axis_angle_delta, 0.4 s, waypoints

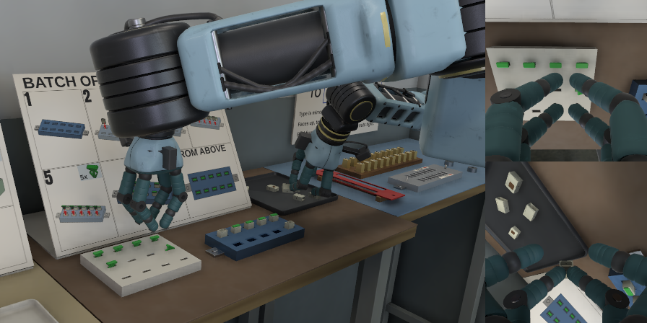R 382 -218 66, 42 -23 -88, -50 75 -43, 37, tips 19 -26 111, 19 27 111, -19 8 129, -19 -8 128. L 494 112 69, -1 0 -100, -29 -96 0, 6, tips 19 11 131, 19 -11 131, -19 -10 131, -19 10 131. Base. Camera 2 727 394, 46 -84 -27, -86 -50 8

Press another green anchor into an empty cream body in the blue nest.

right position: -0.6 3.7 0.8; rotation: -0.51 0.04 0.86 45.0; gripper: 3.6; thumb: 0.0 0.0 0.0; index: 0.0 -0.1 -0.1; middle: 0.0 -0.3 -0.1; ring: 0.0 0.3 -0.1
left position: 0.7 1.2 -0.8; rotation: 0.80 -0.59 0.11 0.2; gripper: 0.6; thumb: 0.0 0.0 0.0; index: 0.0 0.1 -0.1; middle: 0.0 0.0 0.0; ring: 0.0 0.0 0.0
base: 0.0 0.0 0.0
